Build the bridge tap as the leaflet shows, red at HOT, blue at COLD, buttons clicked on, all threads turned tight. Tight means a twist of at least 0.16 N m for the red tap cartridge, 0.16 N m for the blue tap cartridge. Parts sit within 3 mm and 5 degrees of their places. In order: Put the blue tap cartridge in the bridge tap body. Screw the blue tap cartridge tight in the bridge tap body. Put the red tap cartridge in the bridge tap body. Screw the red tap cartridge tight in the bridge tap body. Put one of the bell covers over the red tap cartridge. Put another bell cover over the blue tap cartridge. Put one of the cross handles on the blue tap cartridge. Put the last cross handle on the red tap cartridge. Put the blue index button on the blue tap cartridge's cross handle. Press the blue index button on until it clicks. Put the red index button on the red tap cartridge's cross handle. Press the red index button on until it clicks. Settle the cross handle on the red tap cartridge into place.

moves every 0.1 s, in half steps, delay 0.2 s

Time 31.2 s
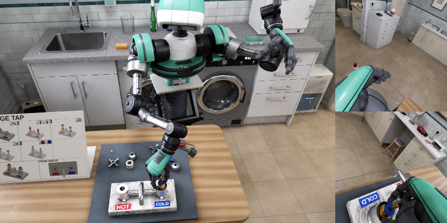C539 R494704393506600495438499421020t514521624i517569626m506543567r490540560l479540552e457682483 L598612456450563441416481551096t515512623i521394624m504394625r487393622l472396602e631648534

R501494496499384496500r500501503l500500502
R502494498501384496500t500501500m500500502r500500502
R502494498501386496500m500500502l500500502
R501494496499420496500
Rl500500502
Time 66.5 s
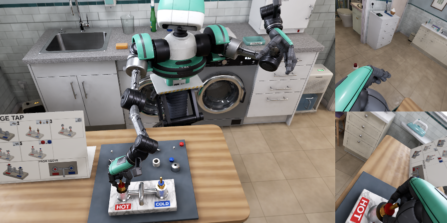C539 R456703391499600492401500512009t514528624i515562625m507544564r490541557l479540552e465664475 L598612456450563441416481551096t515512623i521394624m504394625r487393622l472396602e631648534

hold
Rt503519494i503481493
R500496500500496500500t501505499i501495499
R500496498500472498500t500499500i500501500
R498498498500444498500t500499500i500501500
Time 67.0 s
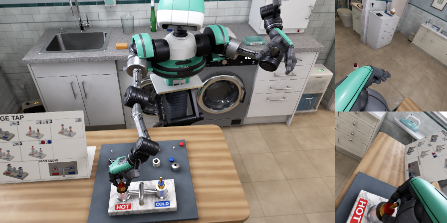C539 R456703391498600491401500513011t515528624i515563625m507545563r490542557l478541551e466664475 L598612456450563441416481551096t515512623i521394624m504394625r487393622l472396602e631648534

R498500500500428500500t500498500i500501500
R498500500500414500500t500498500i500501500e412554540
R498500498502398500500t499495500i500506500m500499503r500499502l500499502
R498498498502388498500i500506499r500497503l501498503
R498498498500384498500m500498507r500499506l501498505
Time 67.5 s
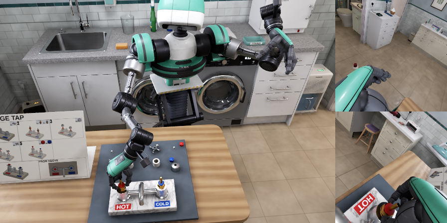C539 R456703390504600493415500447017t515524624i515567626m507545563r490541557l478541552e446678484 L598612456450563441416481551096t515512623i521394624m504394625r487393622l472396602e631648534

R500498498500384498500t500501500i500501500m500499507l500500504
R500498498500384498500m499500506r500500503l500500502
R499496496499384496500m499501504r500500502l500500502
R499498496499386496500m500500502r500500502
R499496496499422496500m500500502l500500502
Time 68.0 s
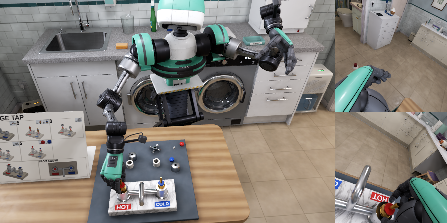C539 R457703390507600501503501400019t515523624i515571626m506543572r491540563l479539557e430679492 L598612456450563441416481551096t515512623i521394624m504394625r487393622l472396602e631648534

R500496498499466496500r500500502l500500502
hold
hold
R500500500500496500500t500501500i500498500
R502502498500490500500t500505500i500494500
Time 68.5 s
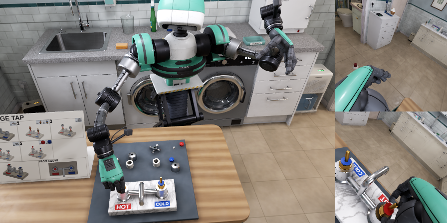C539 R457702390508600503538500408019t515523624i515571626m506543574r491540566l478539559e430676490 L598612456450563441416481551096t515512623i521394624m504394625r487393622l472396602e631648534

R502504498500490500500
Rt500505500i500494500
R500502500t500499500i500494500
R500502500500508500500i500494500
R498504500500546500500
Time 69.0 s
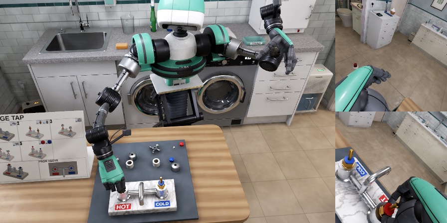C539 R457703390507600504543500410013t515526625i515564626m506543574r491540566l478539560e431675489 L598612456450563441416481551096t515512623i521394624m504394625r487393622l472396602e631648534

R498502502500588500500t501513497i502489496m500500499r499501499l501500499
R499502504500610500500t502524493i504479491m500500497r500500497l501500497
R499500504500618500500t504532488i506471486
R501498504500620502500t504530489i505472487m500500497r500500497
R503498504500620502500m500500497r500500497l500500498
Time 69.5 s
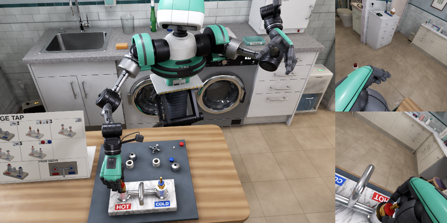C539 R456704390509600498472501404010t514527624i516561625m506543572r490540563l479539557e432680492 L598612456450563441416481551096t515512623i521394624m504394625r487393622l472396602e631648534

R503498504500620502500m500500497l500500498e586482450
R503498504500618502500m500500497r500500497l501501498
R504498503501602504500m500500497r500500497l501501498
R504498501500584502500
R504498501502574502500t505529489m500500497r500501498l500500498
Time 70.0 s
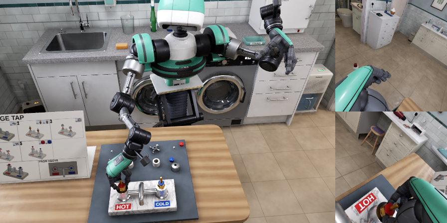C539 R456704390502600491403500475010t514528624i515561625m506544567r491540559l479540554e453675481 L598612456450563441416481551096t515512623i521394624m504394625r487393622l472396602e631648534

R502498502502556500500
R502498502502528500500
R502498502m500501498r499501499l500501499
R502498502500500500500
hold
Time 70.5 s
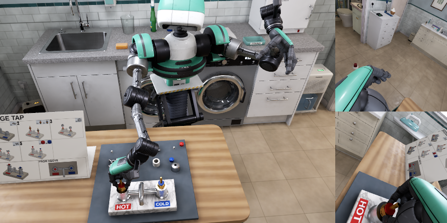C539 R456704390499600492401500514010t514528624i515562625m506544564r490541557l479540552e466663475 L598612456450563441416481551096t515512623i521394624m504394625r487393622l472396602e631648534

Rt505529490r500501499l500501499
hold
Rt502515496i502485495
R502496500t499500500i500499500r500499501l500499501
R500496500500484500500t500499500i500501500
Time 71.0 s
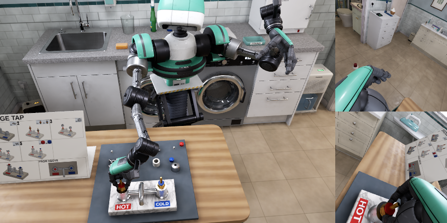C539 R456704391499600491401500514010t514528624i515562625m506545563r490542556l478542551e466663475 L598612456450563441416481551096t515512623i521394624m504394625r487393622l472396602e631648534

R500498498500458500500t500498500i500501500
R498500498500436500500t500498499i500500499
R496500499500422500500t500497500i500501500e416558537
R496500499500406498500t500495500i500506499m500499504r500500502l501499502
R498498498500392498500r500499506l501498503
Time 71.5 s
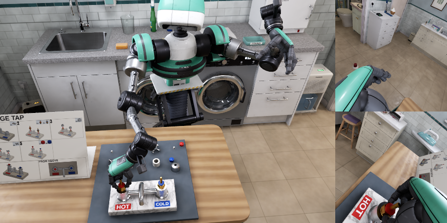C539 R456703390502600492404500473015t514525624i515565626m506545563r490541557l478541552e453675480 L598612456450563441416481551096t515512623i521394624m504394625r487393622l472396602e631648534

R500498498500384498500t501498501i500504500m500498505l501499505
R500496498500384498500t501501500m500500506r500500503l500499504
R500496498500384498500m500500506r500500502l500500503
R500496498500384498500m500500503r500500502
R499496496500384498500m500500502l500500502
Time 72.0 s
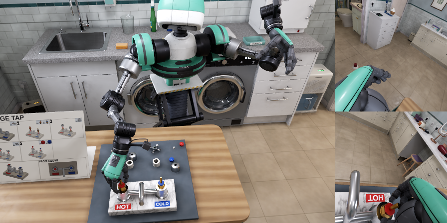C539 R457703390507600498472500404020t515522624i515571626m506543571r490540563l478539558e432680491 L598612456450563441416481551096t515512623i521394624m504394625r487393622l472396602e631648534

R499496496499402496500m500500502r500500502
R499496496497444496500
hold
hold
hold
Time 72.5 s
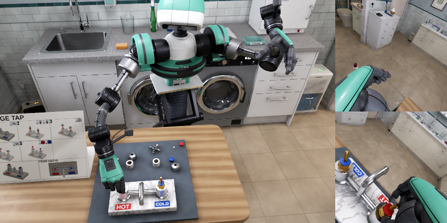C539 R457703390507600503538500408019t515523624i515571626m506543574r490540566l478539559e430676490 L598612456450563441416481551096t515512623i521394624m504394625r487393622l472396602e631648534

hold
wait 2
R498500502502500500500
hold
R500500500
hold
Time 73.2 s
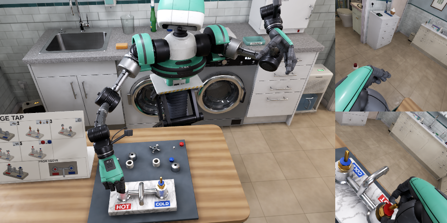C539 R457703390508600504538500407019t515523624i515571626m506543574r490540566l478539559e430676490 L598612456450563441416481551096t515512623i521394624m504394625r487393622l472396602e631648534

Ri500498500
R500500500500484500500t500504501i500494500
R502500500500466500500
R502500500498468500500t500504500i500494500
R502502500t500506500i501494500
R500504500t500501500i501494500
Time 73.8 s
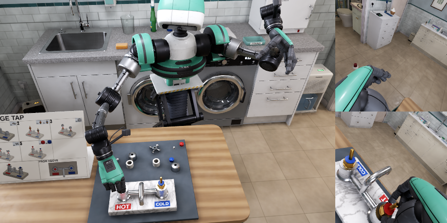C539 R457703390507600505551500414014t515525625i515566626m507543574r490540566l478539559e432674488 L598612456450563441416481551096t515512623i521394624m504394625r487393622l472396602e631648534

R500502500502502500500t500502499i500498499
R498504500502534500500t500512497i501490497m500501499r500500499l501500499
R498504500500574500500t502523493i503480492m500500497r500500497l501500497
R498502502498598500500t504532488i505472487
R498502502498606500500m500500497r500500497l501500497
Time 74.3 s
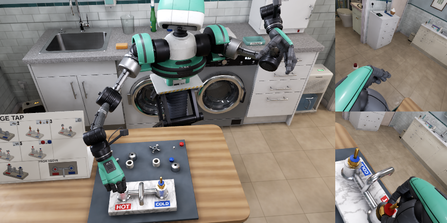C539 R457704390508600504539501408011t515527625i516562625m507544574r490540565l479539559e430677491 L598612456450563441416481551096t515512623i521394624m504394625r487393622l472396602e631648534

R498502502500608502500m500500497r500500497l501500498
R500502502500606502500m500500497l501501498
R500502500500606502500m500500497r500500497l500500498
R500502502500606502500
R500504502500606502500m500500497r500501497l500500498e581478455
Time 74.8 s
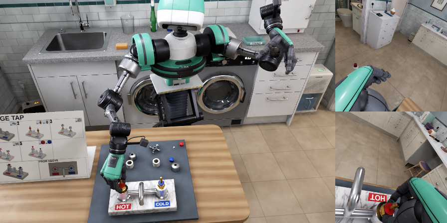C539 R456704390508600496450500414009t514528624i516562625m507543569r491540561l479540555e437681489 L598612456450563441416481551096t515512623i521394624m504394625r487393622l472396602e631648534

R502504502500606502500
R502502502500596502500t506530489m500500497l500501498
R502504500500580502500
R500504500500570502500m500501498r499501499l500501499
R500504500500548502500
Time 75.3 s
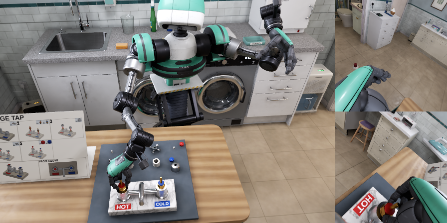C539 R456704390502600491401501486009t513528624i516562625m507544565r491541557l479540552e458671478 L598612456450563441416481551096t515512623i521394624m504394625r487393622l472396602e631648534

R500504500502522502500
Rt507530489i505472488m500501499r500501499l500501499
hold
R500502500500500500500t506527490i504475490
Rt502513497i502488497
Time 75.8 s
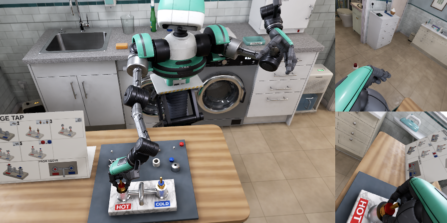C539 R456704390499600492401500514010t514528624i515562625m507545563r490542556l478541551e466663475 L598612456450563441416481551096t515512623i521394624m504394625r487393622l472396602e631648534

Rt499500500i499500500m500499501r500499501l500499501
R497502496500480500500t500498500i497501499
R497502496500454500500t501498500i499501499
R498500500500436500500t501498500i499501499
R498496500500426498500t501497500i499503500
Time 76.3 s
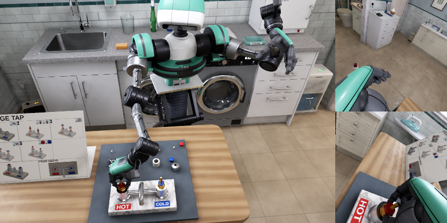C539 R456704390499600491400500504013t513526624i516564626m507544563r490541557l478541552e461669477 L598613456450563441416481551096t515512623i521394624m504394625r487393622l472396602e631648534

R498498498502408498500t501495500i499507500m500498504r500500503l501499503e409544542
R500498498502392498500t501497500i500505500m500500506r500499503
R500498498500384500500m500500505r500501505
R500498498500384498500t500501500m499500507r500500505l500499505
R499496496500384498500m499500506
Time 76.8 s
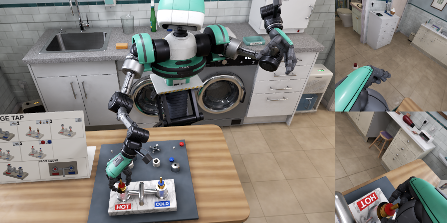C539 R457704390506600495428500431020t515522624i515570625m507543568r490540560l479540554e439680488 L598612456450563441416481551096t515512623i521394624m504394625r487393622l472396602e631648534

R499496496499384496500r500499503
R500496498499386496500r500500502l501500502
R500496498499402496500r500500502
R499496496497442496500
R502498498
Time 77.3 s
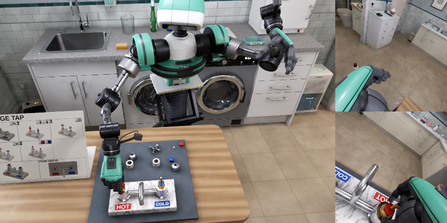C539 R457703390507600503522501402019t515522624i516571625m506544574r490540565l479539559e430677491 L598612456450563441416481551096t515512623i521394624m504394625r487393622l472396602e631648534

hold
hold
R498502502500482500500t500504500i499497500
R498502502500466500500t500505500i499496500
R500502500500474500500t500505500
